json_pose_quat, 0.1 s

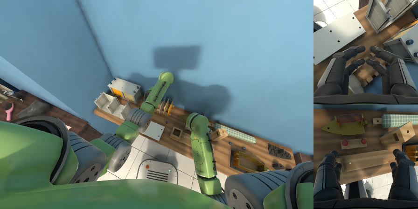R 380 -220 982, 24 -33 -91, -34 -91 24, 126, tips 18 -74 147, 18 74 147, -18 74 147, -18 -74 147. L 545 157 988, -18 48 -86, 78 60 17, 9, tips 19 16 145, 18 -9 144, -18 -9 144, -18 9 144. Base. Camera 102 11 1651, 54 9 -84, 17 -99 0
{"right": {"position": [0.380, -0.220, 0.982], "rotation": [0.148, 0.965, -0.155, 0.150], "gripper": 0.126, "thumb": [0.018, -0.074, 0.147], "index": [0.018, 0.074, 0.147], "middle": [-0.018, 0.074, 0.147], "ring": [-0.018, -0.074, 0.147]}, "left": {"position": [0.545, 0.157, 0.988], "rotation": [0.188, -0.408, -0.874, -0.185], "gripper": 0.009, "thumb": [0.019, 0.016, 0.145], "index": [0.018, -0.009, 0.144], "middle": [-0.018, -0.009, 0.144], "ring": [-0.018, 0.009, 0.144]}, "base": [0.000, 0.000, 0.000]}

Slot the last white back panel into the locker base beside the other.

{"right": {"position": [0.381, -0.220, 0.982]}, "left": {"position": [0.553, 0.142, 0.988], "rotation": [0.154, -0.375, -0.904, -0.139], "gripper": 0.000, "thumb": [0.019, 0.006, 0.142], "index": [0.018, 0.003, 0.139], "middle": [-0.018, 0.003, 0.139], "ring": [-0.018, -0.003, 0.139]}}
